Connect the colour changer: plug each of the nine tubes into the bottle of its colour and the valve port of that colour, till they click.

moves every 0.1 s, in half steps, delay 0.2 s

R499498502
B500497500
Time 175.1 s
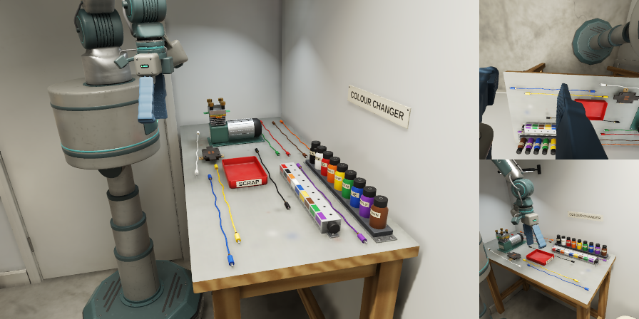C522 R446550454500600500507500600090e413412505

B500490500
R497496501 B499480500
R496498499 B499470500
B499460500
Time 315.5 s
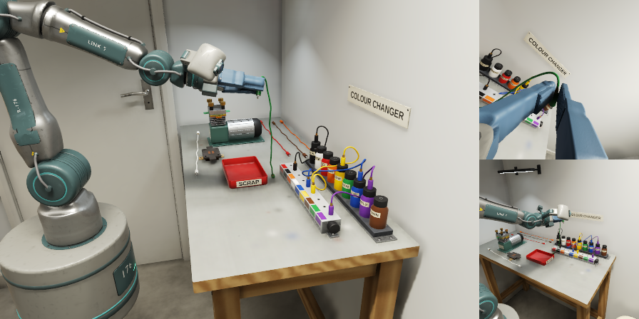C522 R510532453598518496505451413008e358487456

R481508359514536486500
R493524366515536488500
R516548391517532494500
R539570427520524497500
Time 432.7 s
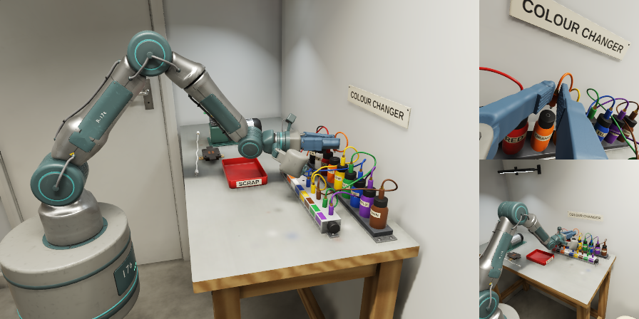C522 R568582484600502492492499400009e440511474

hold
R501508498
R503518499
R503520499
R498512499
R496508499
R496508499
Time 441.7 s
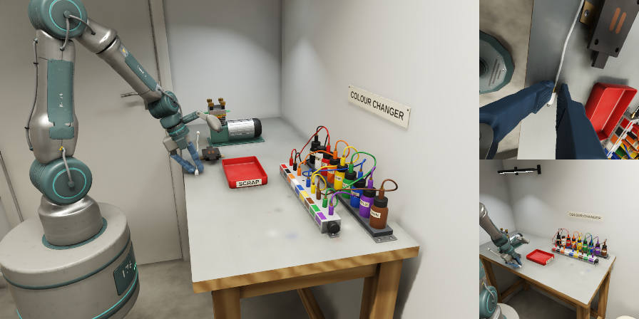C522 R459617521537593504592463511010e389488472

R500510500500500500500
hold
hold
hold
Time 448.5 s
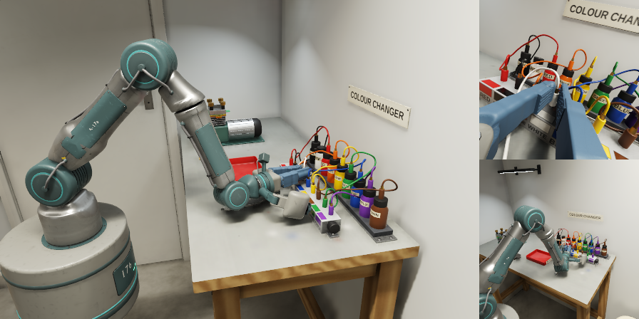C522 R544602479586502551551497414008e446516450

hold
R499532502
R499518502
R499502502
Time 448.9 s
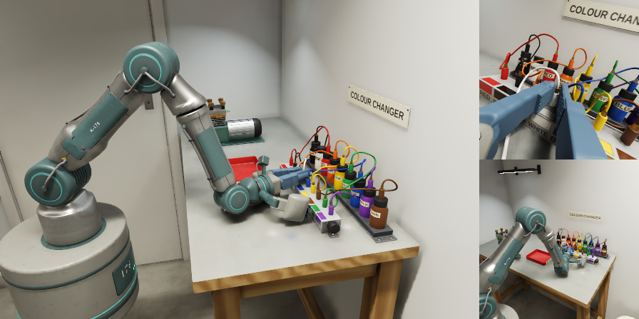C522 R544603479586501551551497414008e448517450

R499494502
R497490501
hold
hold
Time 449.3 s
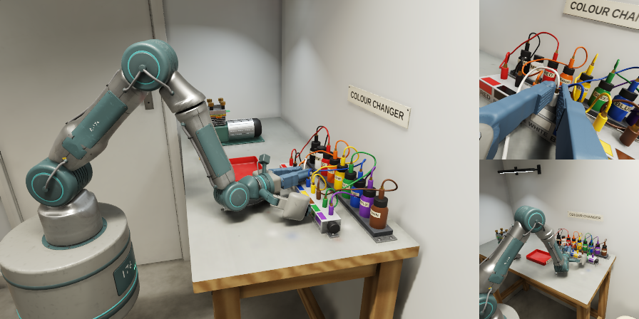C522 R544603479586504551551498414008e446516450

R496496501
hold
hold
hold
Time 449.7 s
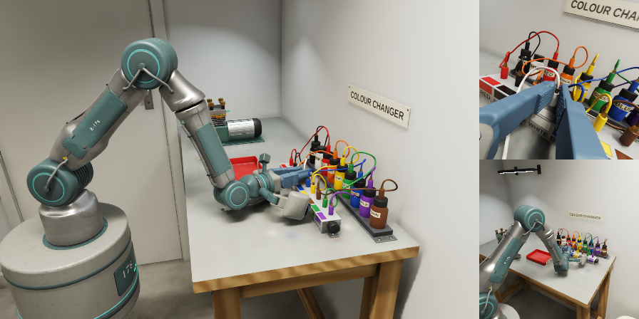C522 R544603479586505550550497414008e445515451

R496496501500500500510
R496496501500500500507
hold
R497498501
hold
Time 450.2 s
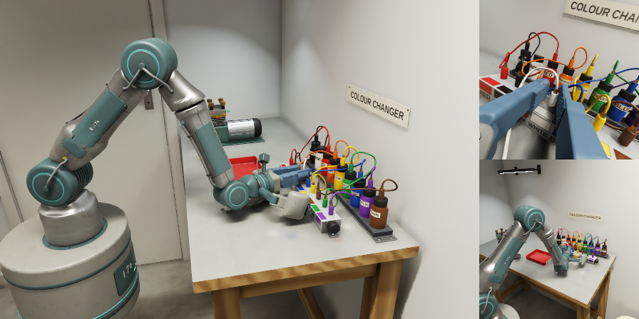C522 R544602479586504550550497414018e445515451

hold
R479492488497500509500
R460486475489502519515
R445476465478508524500
R444478467471512526500
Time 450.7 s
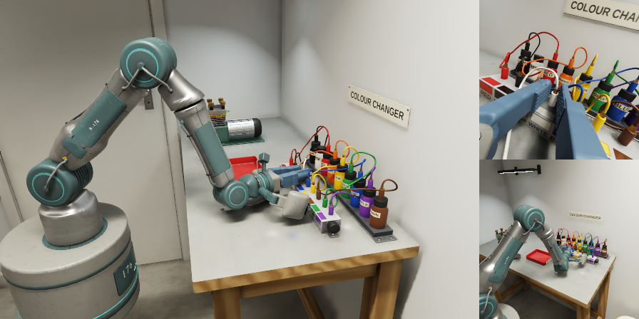C522 R543602478586507550550497414015e444513450

R441480468464518529500
R437486469458520534500
R428488470457520537500
R424492468456518539500
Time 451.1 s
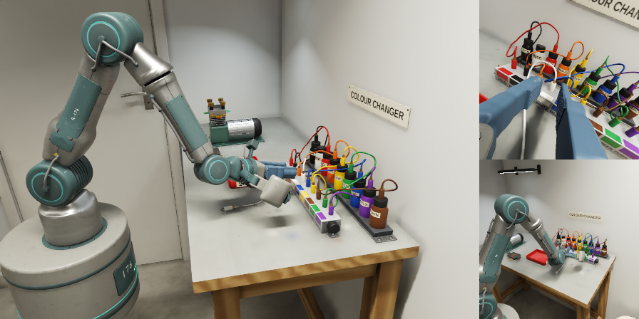C522 R532598471587531539544490411030e424499451

R422496469455514541500
R424502470455510541500
R432506471456508544500
R439512474458508544500
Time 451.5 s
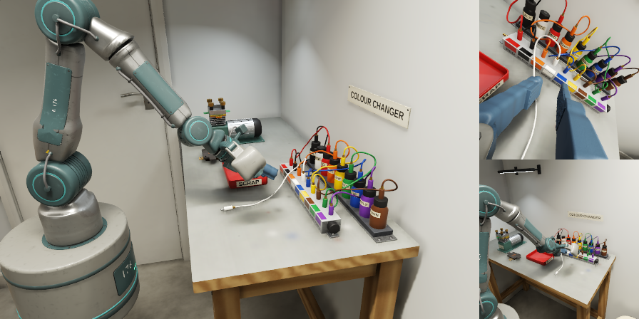C522 R517597465577562514538473412030e400489456

R449518475461508548500
R458522476465510549500
R467524480471514551500
R476526483475514546500
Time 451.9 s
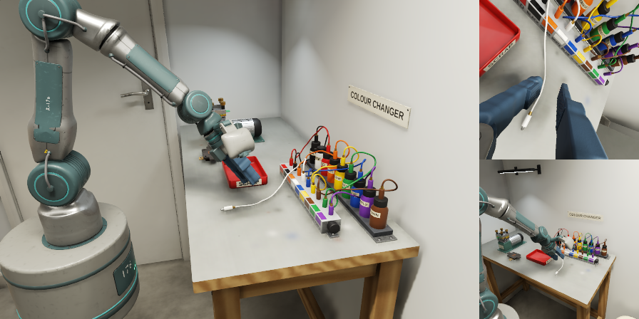C522 R504599459555583489544461419030e394487458

R487524489483512534500
R495518492490508522500
R498508495
hold
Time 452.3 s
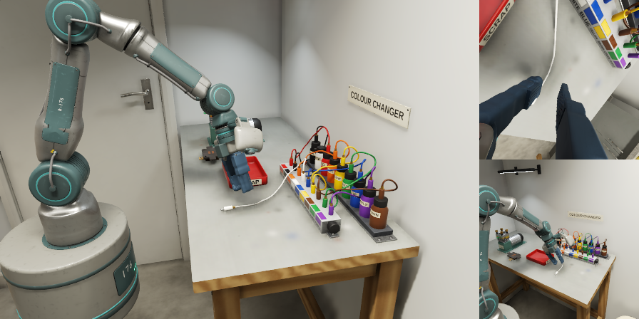C522 R499604455525592471549462422030e405490462

R498498499500500500500
hold
hold
hold
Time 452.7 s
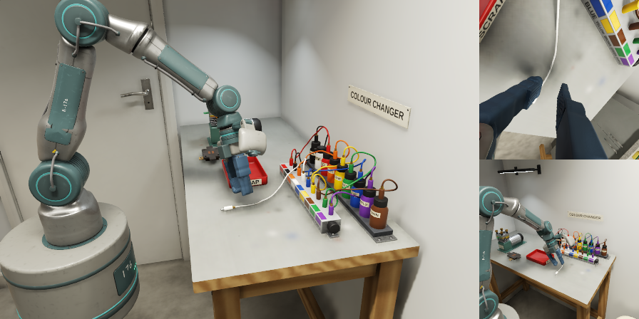C522 R499605455520593468549462422030e408491462

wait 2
R496480505
R491460512
R484436520
R480430525
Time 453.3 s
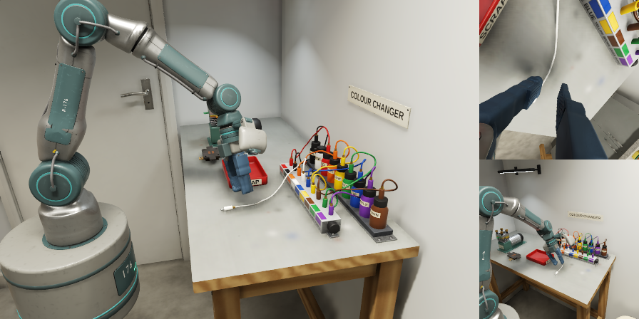C522 R499603455520593468549462422030e408491462

R484438520
R489458513
R496480505
R499490502
